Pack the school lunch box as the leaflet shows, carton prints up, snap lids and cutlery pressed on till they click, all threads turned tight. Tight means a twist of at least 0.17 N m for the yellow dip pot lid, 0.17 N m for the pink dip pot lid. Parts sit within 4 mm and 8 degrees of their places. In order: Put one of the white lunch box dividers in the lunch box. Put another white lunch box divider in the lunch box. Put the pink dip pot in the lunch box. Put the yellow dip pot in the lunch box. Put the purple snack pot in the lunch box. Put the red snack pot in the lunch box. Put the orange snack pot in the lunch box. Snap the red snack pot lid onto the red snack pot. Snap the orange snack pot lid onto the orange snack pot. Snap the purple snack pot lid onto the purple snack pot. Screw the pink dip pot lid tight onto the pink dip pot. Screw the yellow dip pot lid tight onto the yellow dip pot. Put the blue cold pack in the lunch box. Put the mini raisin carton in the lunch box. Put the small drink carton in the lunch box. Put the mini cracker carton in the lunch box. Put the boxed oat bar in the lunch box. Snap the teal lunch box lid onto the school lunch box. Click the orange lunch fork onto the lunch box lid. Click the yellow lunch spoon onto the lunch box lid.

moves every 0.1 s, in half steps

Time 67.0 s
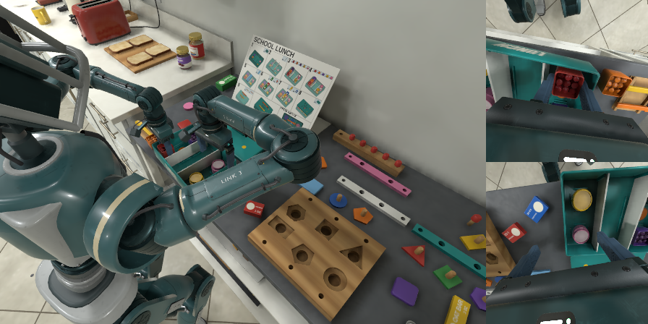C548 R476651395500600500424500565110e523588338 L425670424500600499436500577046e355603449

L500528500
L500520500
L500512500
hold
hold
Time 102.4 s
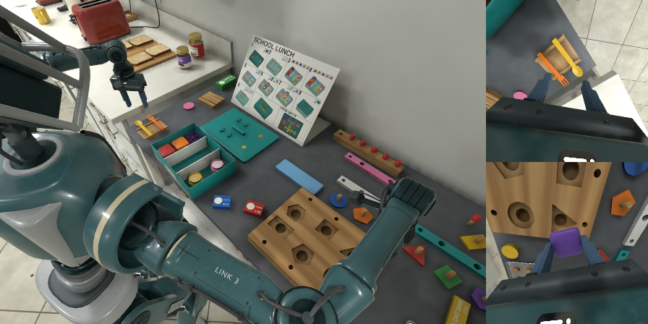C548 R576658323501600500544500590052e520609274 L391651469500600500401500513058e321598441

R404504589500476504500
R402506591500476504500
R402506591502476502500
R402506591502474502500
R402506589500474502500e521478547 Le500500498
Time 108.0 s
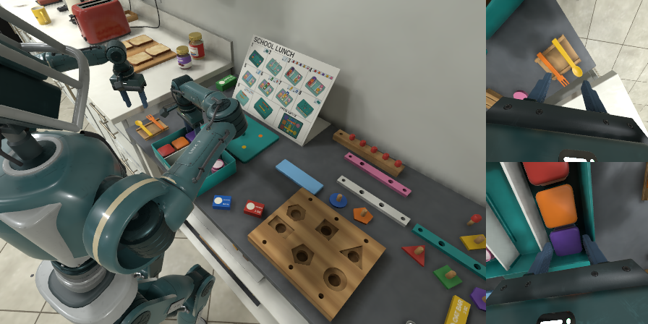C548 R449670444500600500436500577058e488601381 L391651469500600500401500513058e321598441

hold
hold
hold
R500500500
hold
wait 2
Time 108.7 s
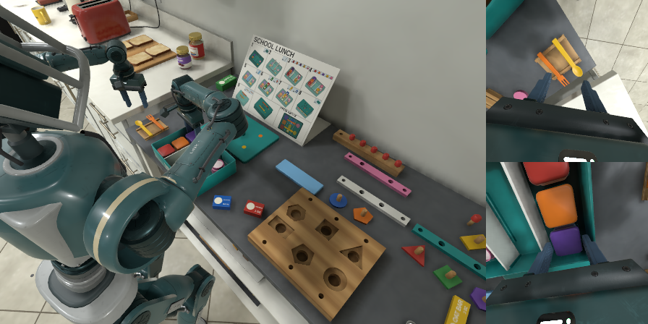C548 R449670444500600500436500577058e488601381 L391651469500600500401500513058e321598441

R500470500
R506444496
R536452474
R569476451498502500500
R590486438498504500500e580476437
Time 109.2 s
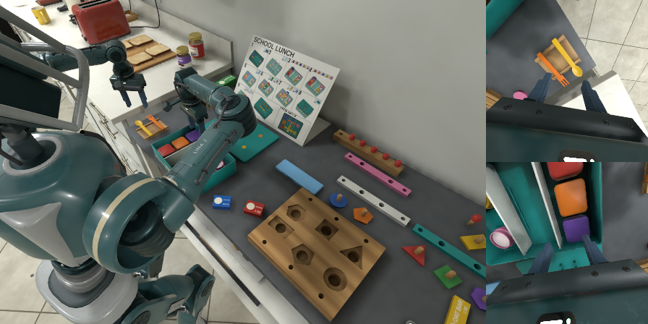C548 R456661438500600500436500577058e496595376 L391651469500600500401500513058e321598441

R594486432500504500500
R594486432500504500500
R596486432498504500500
R596486432498504500500
R596486432
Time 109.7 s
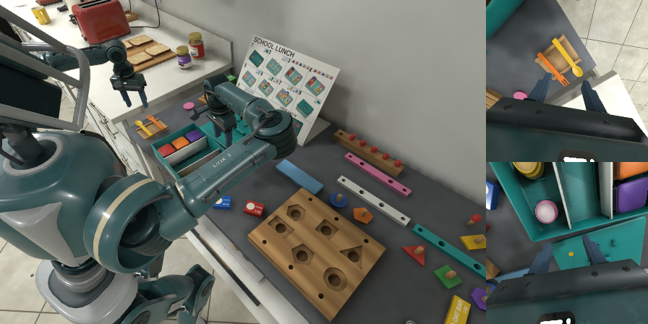C548 R482657420500600501439499579058e516592354 L391651469500600500401500513058e321598441

R594486430498504500500e546494411
R594486432
R594486434500504500500
R594486432500504498500
R586486438498504498500
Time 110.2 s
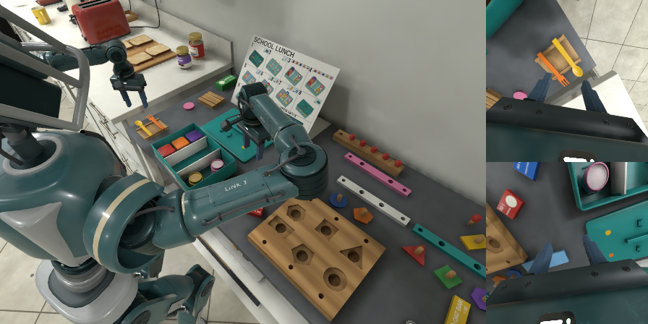C548 R507653401500600501442499581058e527592329 L391651469500600500401500513058e321598441

R577488445
R557492460500502500500
R536494476500502500500e502498470
R517496489
hold
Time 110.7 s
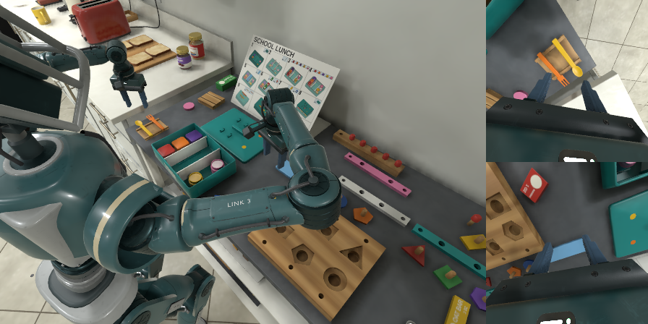C548 R520651392500600500443500582058e528593317 L391651469500600500401500513058e321598441

hold
hold
B500501496
B500503484
B500507467
B501511452
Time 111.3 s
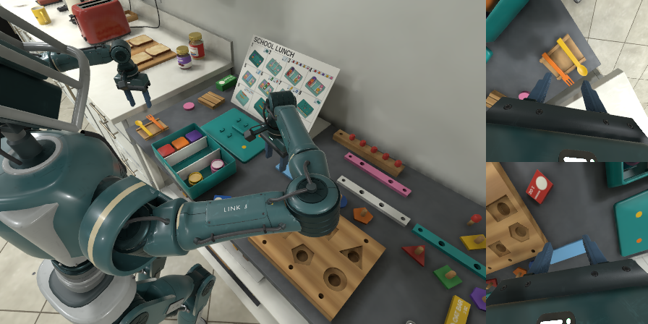C548 R521651389500600500446500584058e526593312 L395651469500600500401500516058e326598445

B501514440
B501515434
B501515434
B501514438
B501512448
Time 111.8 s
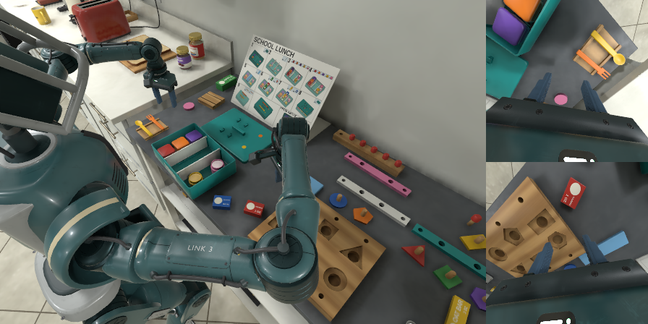C548 R525651361500600500469500595058e512593287 L423651470500600500408500540058e348598464

B501509461
B500505477
hold
hold
hold
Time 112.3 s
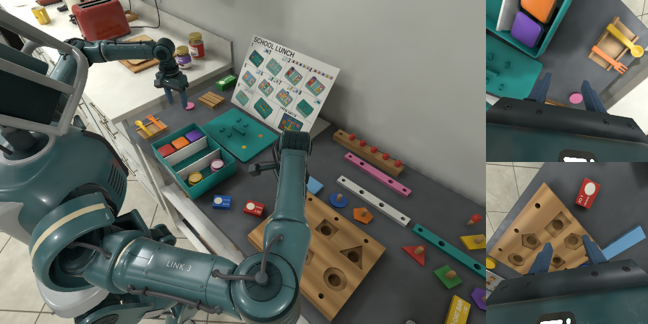C548 R525651352500600500476500597058e507593280 L431651469500600500412500547058e356598468

hold
hold
L500508532500486500509
L500516566500472500500
L502526596500458500500
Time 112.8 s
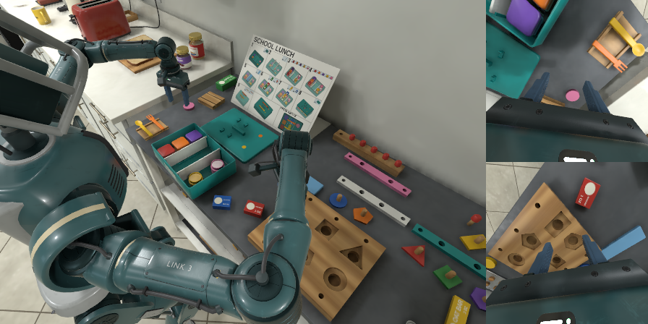C548 R525651352500600500476500597058e507593280 L431652476500600500407500537067e357599469

L503530612500452500500
L502536616502452500500
L501542606502456500500
L501548576502472500500e532514500
L501546542e522514501
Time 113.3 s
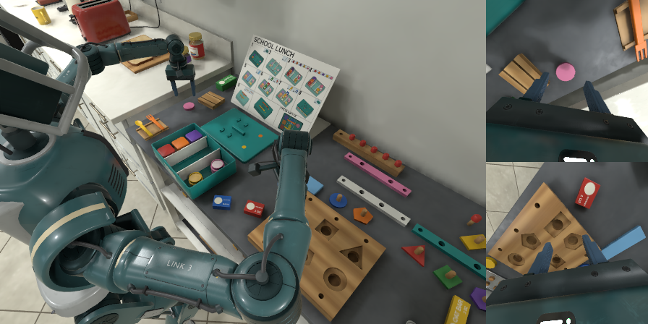C548 R525651352500600500476500597058e507593280 L431663503500600499400500500067e365603469

L501528518e512510501
Le502502500
L502500500
hold
hold
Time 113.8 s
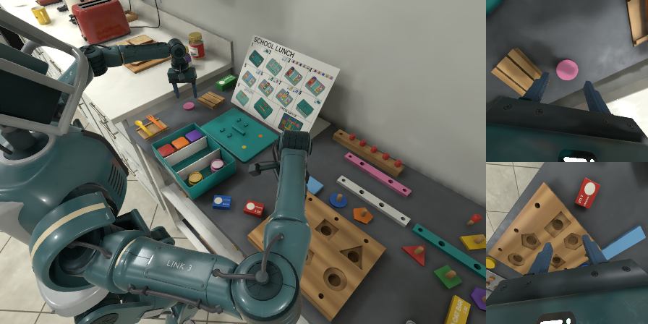C548 R525651352500600500476500597058e507593280 L432666505500600500400500499067e366604469

hold
L500520496
L499542492
L500550494
L500546496
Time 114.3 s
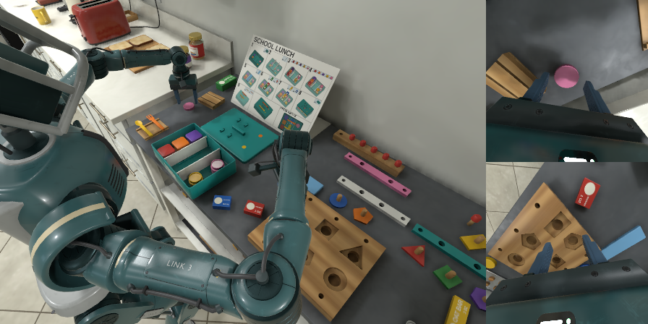C548 R525651352500600500476500597058e507593280 L432673504500600500400500499067e366607469

L502538498
L500526500
L500514500
hold
hold
hold
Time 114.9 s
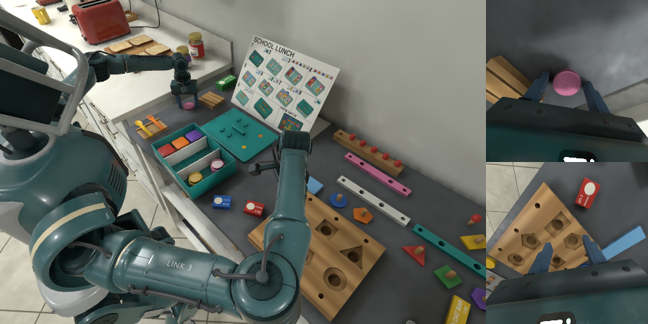C548 R525651352500600500476500597058e507593280 L432679504500600500400500499067e367610469

L500500500500498500474
hold
hold
hold
hold
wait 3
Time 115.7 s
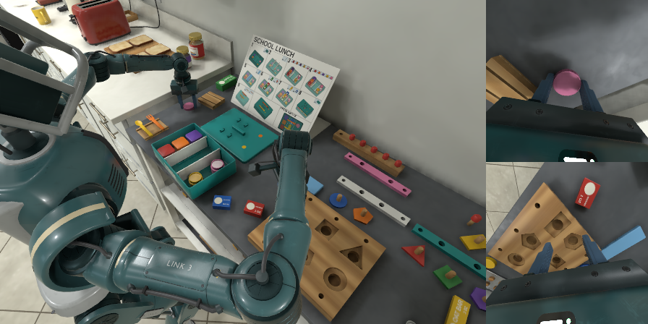C548 R525651352500600500476500597058e507593280 L432679504500600500400500499050e367610469

L500480500
L500458502
L500440502
L502434494e498466500
L514428469e494466498
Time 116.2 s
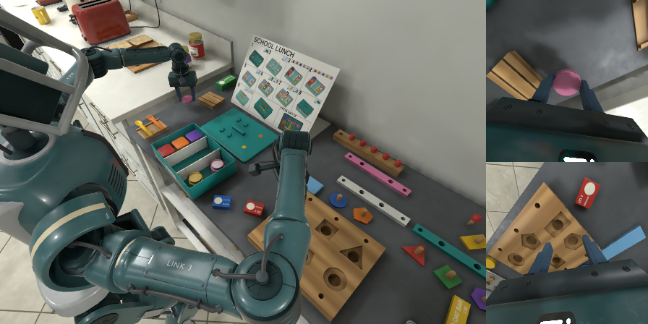C548 R525651352500600500476500597058e507593280 L432668504500600500400500499050e366605469

L526434438500502500500e496472498
L538458409e504478498
L545486393498504500500
L548500385
L548504383498504500500
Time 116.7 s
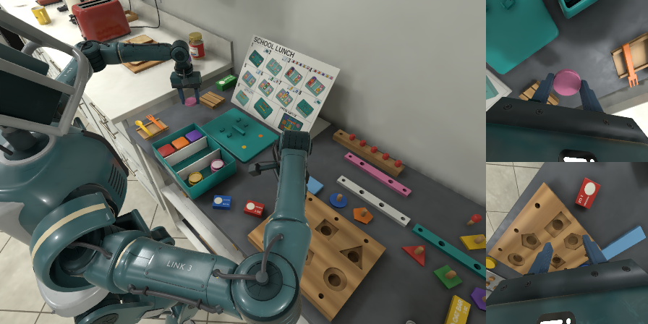C548 R525651352500600500476500597058e507593280 L442659480500600501400500501050e368600469

L550504382
L548504385498504500500e555488490
L548504385500504500500
L548504385500504500500
L548504385
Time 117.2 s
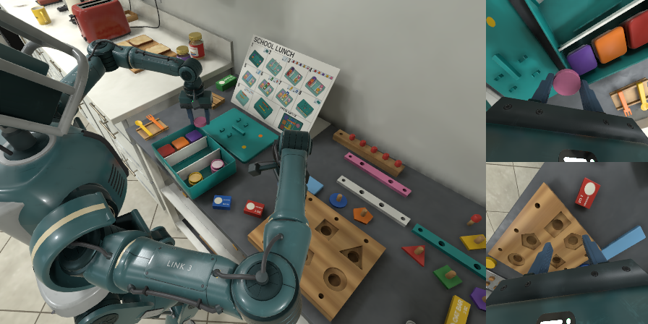C548 R525651352500600500476500597058e507593280 L456660449500600501400500504050e383599466

L548504385498504500500
L548504385e580492465
L548504385500504498500
L545502393500504498500
L540502405
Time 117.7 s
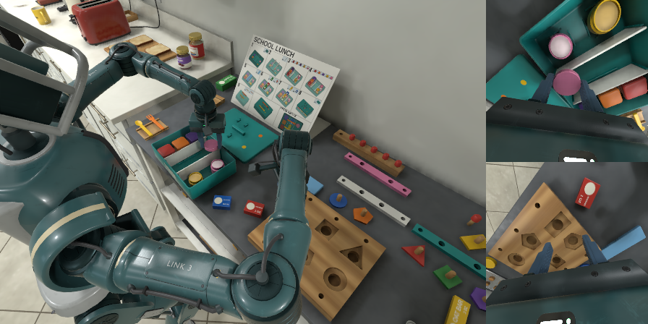C548 R525651352500600500476500597058e507593280 L469661418500600500400500508050e405598456

L529502430500502500500
L517502457
L507500480
L502500494
hold
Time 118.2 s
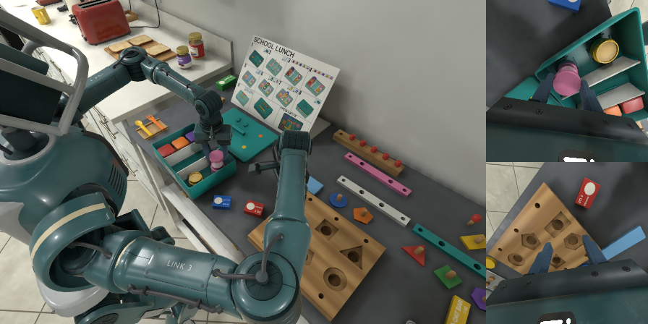C548 R525651352500600500476500597058e507593280 L473661407500600500400500508050e413599450

hold
hold
L500520500
L498540500
L498542500
L498530500e498506502
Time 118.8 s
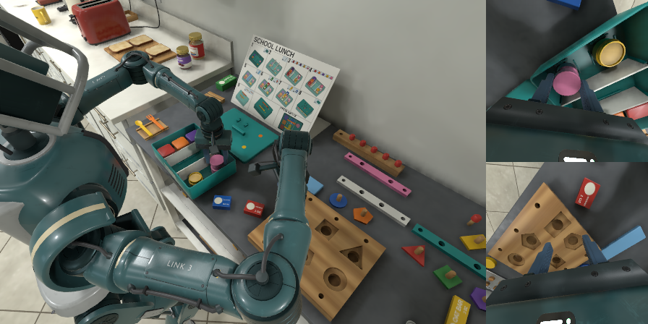C548 R525651352500600500476500597058e507593280 L473668407500600500400499508050e413602450

L500522500
L500518500
hold
L500510502
hold
hold
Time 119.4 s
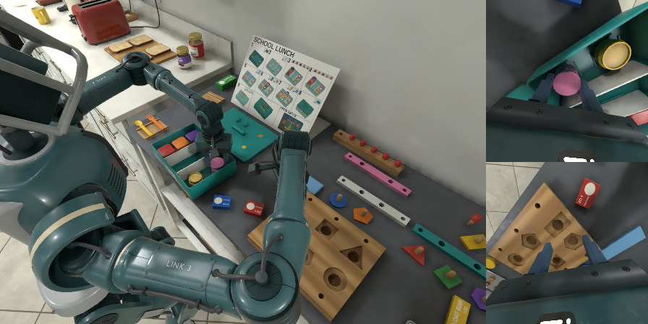C548 R525651352500600500476500597058e507593280 L473670407500600500400500509050e413602450

L500510502500548500500
L500508502498594500500
L500508502498614500500e498506502
L500510500500614500500
L500510500500614500500
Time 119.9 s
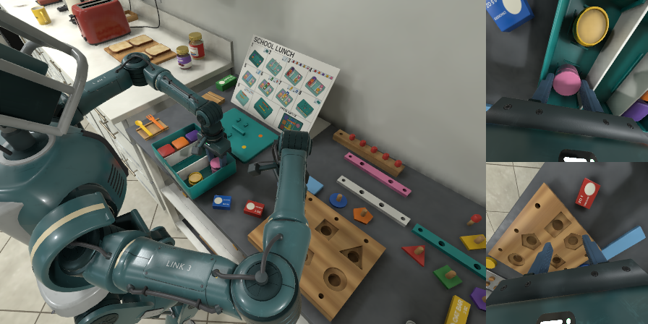C548 R525651352500600500476500597058e507593280 L473670407500600500433500574050e413603450

L500508500498616500500
L500508500498616502500e500504500
L500510500500616502500e500502500
L500510498500616500500e500504500
L500510498498616500500
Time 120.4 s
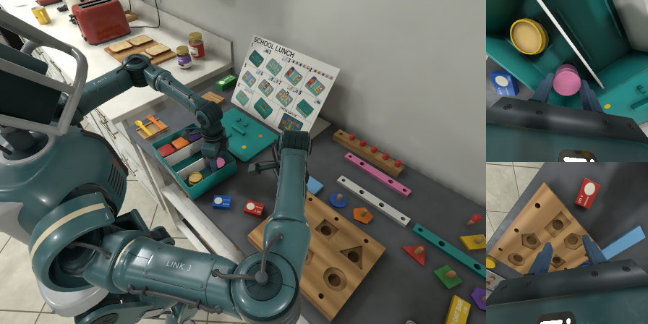C548 R525651352500600500476500597058e507593280 L473670407501600500532499595050e413604451

L500508498500616502500
L500508498500614502500
L498510498500616502500e500504500
L498510498498616502500e500500500
L498510496500614502500
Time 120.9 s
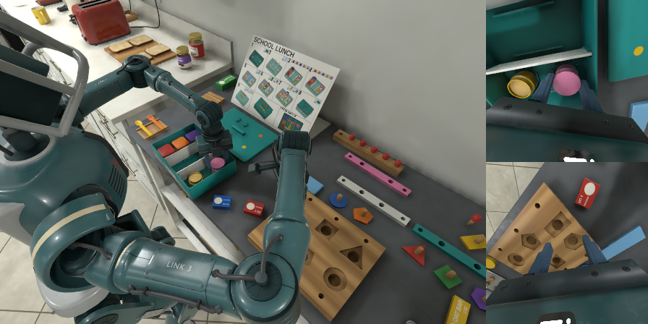C548 R525651352500600500476500597058e507594280 L473670407501600500598499518050e413605451

L498510496500614502500
L498510496500616502500
L498510498500616502500e500502500
L496510498500616502500
L496510498500616502500
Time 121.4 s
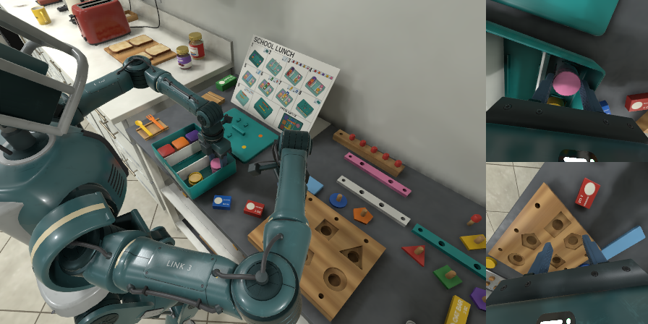C548 R525651352500600500476500597058e507593280 L473671407501600500565500424050e413606451

L496510498500616502500
L498510500500614502500e500506500
L498510500500616502500e502498498
L498508500500608502500
L496508502500568502500
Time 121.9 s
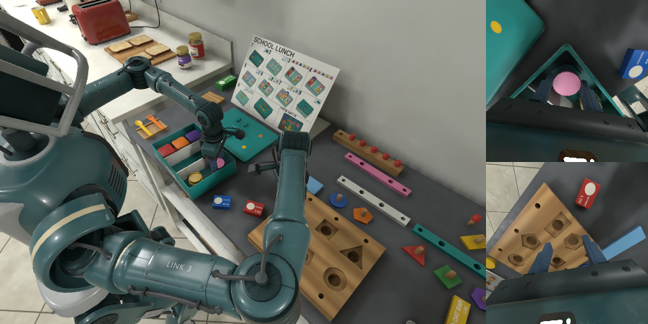C548 R525651352500600500476500597058e507594280 L473671407500600500467500406050e413606450

hold
L498508502502504500500
hold
hold
L498506502500500502510
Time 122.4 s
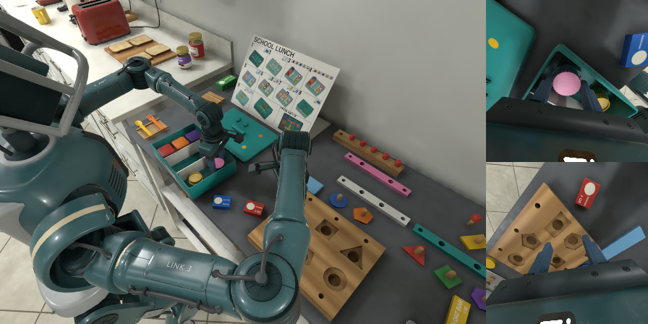C548 R525651352500600500476500597058e507594280 L473671407500600500457500410050e413607451

L498502502500500502507
hold
hold
hold
hold
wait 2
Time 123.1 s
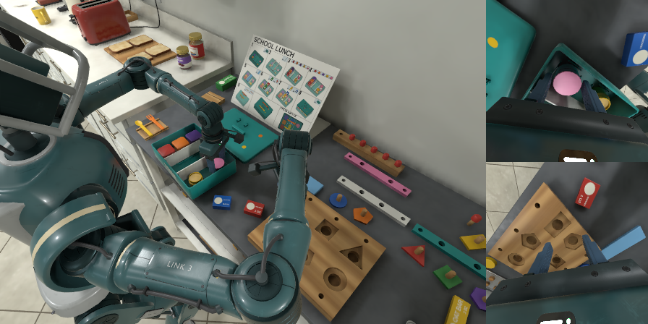C548 R525651352500600500476500597058e507594280 L473671407500600500457500410057e413607451

L500490498500492500500
L500482500500480500500
L500482500500446498500
L500488500502412500500
L500492500502396500500e502488498
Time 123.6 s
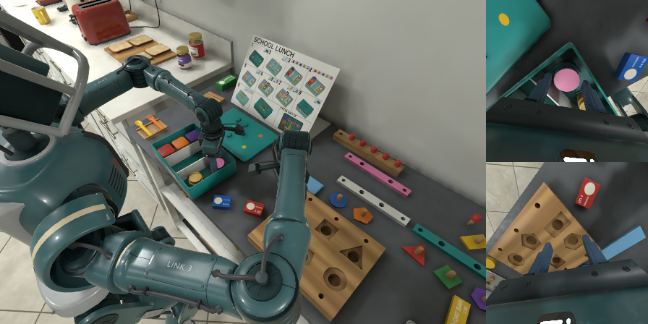C548 R525651352500600500476500597058e507594280 L473668407500600500494500400057e413605451

L500496500500394500500e502486498
L500500500500392500500
L500502500500392500500
L500500500500394500500
L500500500500392500500e502494498
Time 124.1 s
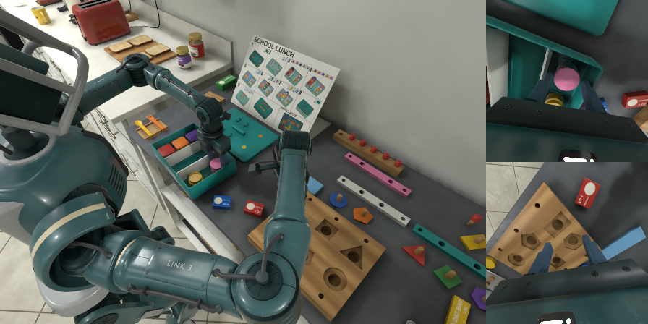C548 R525651352500600500476500597058e507593280 L473667407500600500580500440057e413604451

L500500500500392500500
L500500500502392500500
L500500500502394500500e502492498
L500500500500394500500
L500500500500392500500
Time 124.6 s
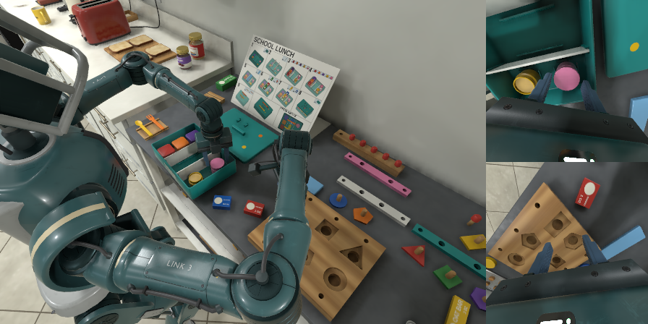C548 R525651352500600500476500597058e507593280 L473667407500600500597500525057e413602450

L500502500500392500500e502494498
L500500500500394500500
L500498500500392500500
L500500500500392500500e502494498
L500502500500392500500
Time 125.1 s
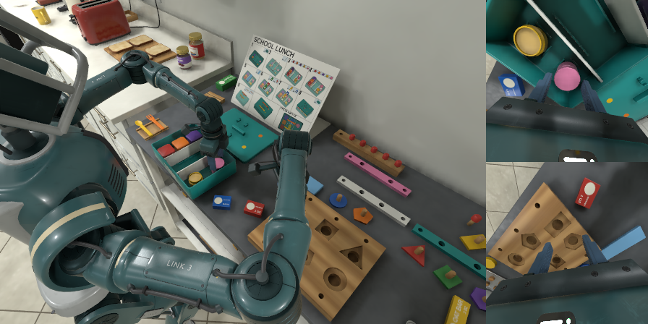C548 R525651352500600500476500597058e507593280 L473667407500600500521500598057e413601450

L500500500500392500500
L498500502500394500500e500488498
L500500502502394500500
L500500500502394500500
L500500498500392500500
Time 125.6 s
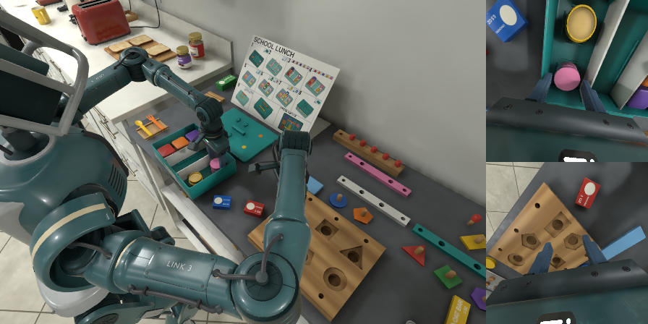C548 R525651352500600500476500597058e507594280 L473667407500600500437500578057e413599450

L500500500500392498500e498490500
L500500500500394500500
L500500500500392500500
L500504500500392500500e500490498
L500508500502398500500
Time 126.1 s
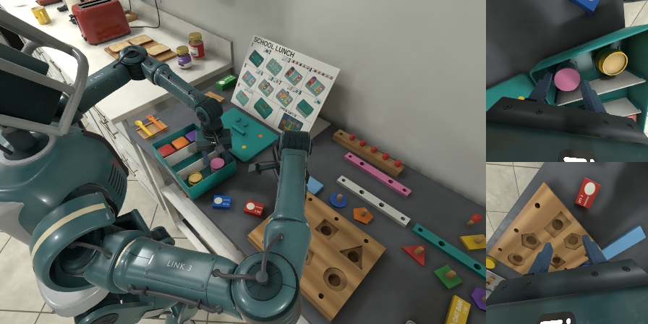C548 R525651352500600500476500597058e507593280 L473668407500600500402500479057e413597449

L500514500500430500500
L500518500500464500500
L500514500500486500500
L500506500
hold
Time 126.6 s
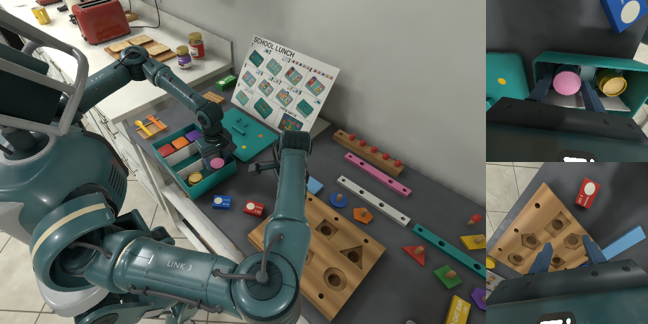C548 R525651352500600500476500597058e507593280 L473671407500600500416500446057e414597449

hold
L500500500500500500484
hold
hold
hold
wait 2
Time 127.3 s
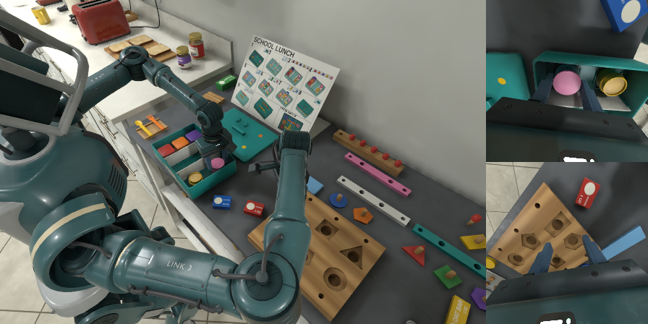C548 R525651352500600500476500597058e507593280 L473671407500600500416500446050e414597449

L500502500500522500500
L500508500500560500500
L500514500500586500500
L500520500500596500500
L500522500498596500500
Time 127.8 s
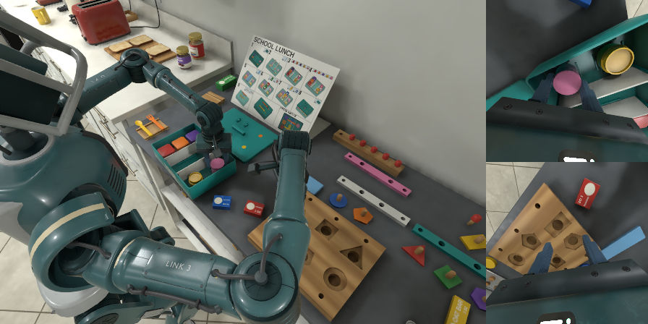C548 R525651352500600500476500597058e507593280 L473671407500600500400500498050e414600449

L498524500498596502500
L498524500500596502500
L498526500500598502500
L498526500498598502500
L498526500498596502500
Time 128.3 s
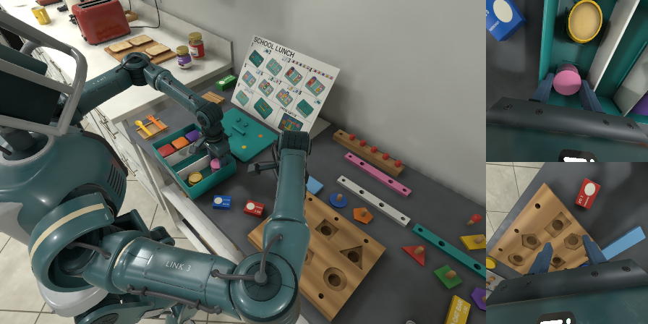C548 R525651352500600500476500597058e507593280 L473671407501600500442500582050e413603450

L498524498500598502500
L498526498500598502500
L496526498500598502500
L496526498500598502500
L496526498500598504500
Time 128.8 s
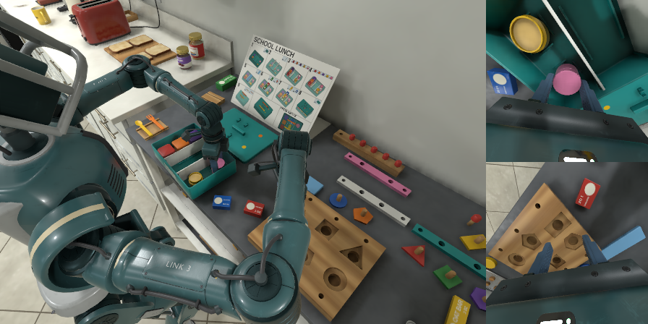C548 R525651352500600500476500597058e507593280 L473671407501600500527499596050e413605451

L496526498500598504500
L496526498500598502500
L496526500500598502500
L496526500500596504500
L498526500500596504500
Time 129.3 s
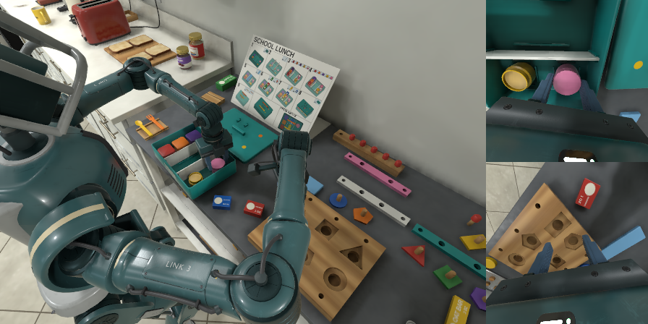C548 R525651352500600500476500597058e507593280 L473671407501600500592499539050e413607451

L498526500500596502500
L498526500500598502500
L498526500500598502500
L498526500500596502500
L498526500498596502500
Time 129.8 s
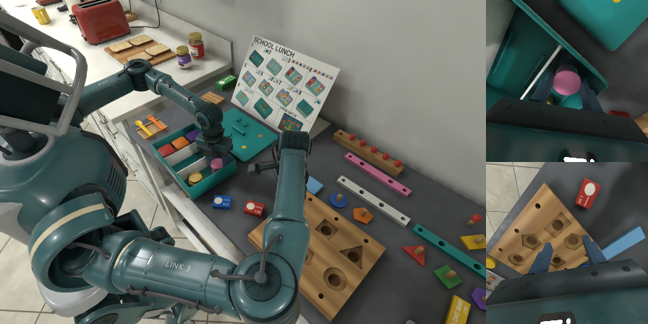C548 R525651352500600500476500597058e507593280 L473672407501600500588499453050e413608451

L498526500498592502500
L498526498500574502500
L498526500500554502500
L496528500500540502500
L498526500500530502500
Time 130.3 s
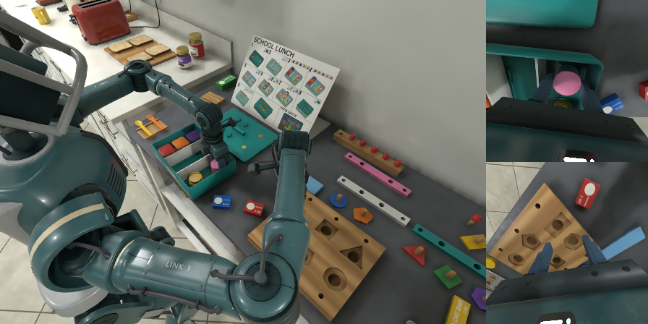C548 R525650352500600500476500597058e507593280 L473672407501600500552500414050e412609451

hold
L498526498500508502500
L498526498500504502500
hold
L498524498498502502510
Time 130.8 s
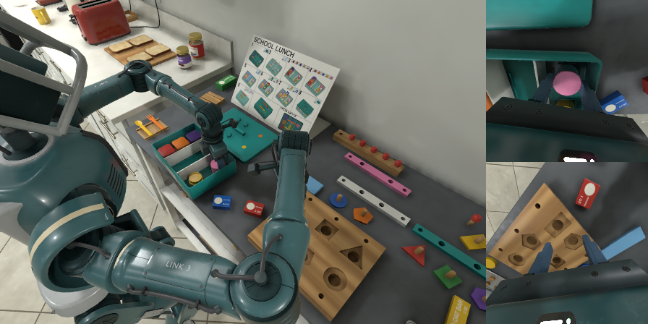C548 R525651352500600500476500597058e507593280 L473672407501600501548500412050e413609451

L498514500498502502506
L500500500
L502494498500500500500
hold
L500500500
